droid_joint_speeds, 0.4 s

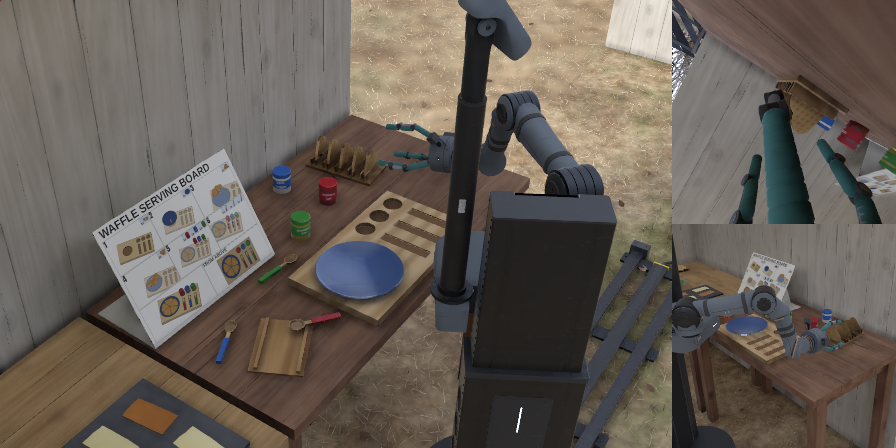R joints 41 -63 74 87 107 80 -83, 657 310 88, 38 91 -16, -30 -5 -95, 106. Torso joints 743. Base. Camera -1511 322 1468, 79 5 -61, 7 -100 0

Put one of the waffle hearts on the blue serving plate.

[-0.24, 0.08, 0.13, -0.16, 0.21, -0.11, 0.04, 0.18, 0.000, 0.000, 0.000, 0.000]
